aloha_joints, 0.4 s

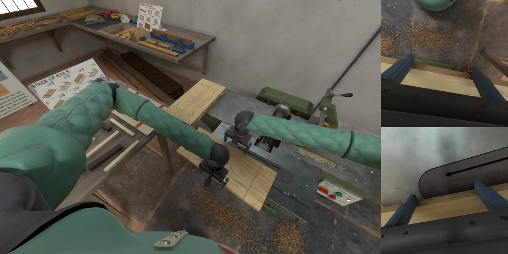R joints 67 37 -95 108 65 -78 -83, 667 -79 862, 2 0 -100, -39 -92 0, 110. L joints 71 30 -111 126 59 -77 80, 454 9 859, -2 1 -100, 39 92 0, 110. Torso joints 824. Base. Head 16 49. Camera 142 21 1579, 63 18 -76, 27 -96 0
[1.240, 0.527, -1.930, 2.205, 1.028, -1.348, 1.397, 1.00, 1.168, 0.642, -1.656, 1.883, 1.126, -1.364, -1.441, 1.00, 0.824, 0.000, 0.000, 0.000, 0.278, 0.851]

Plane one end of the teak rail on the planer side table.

[1.299, 0.447, -1.955, 2.185, 1.057, -1.327, 1.117, 1.00, 1.128, 0.828, -1.630, 2.033, 1.114, -1.368, -1.153, 1.00, 0.825, 0.000, 0.000, 0.000, 0.275, 0.849]
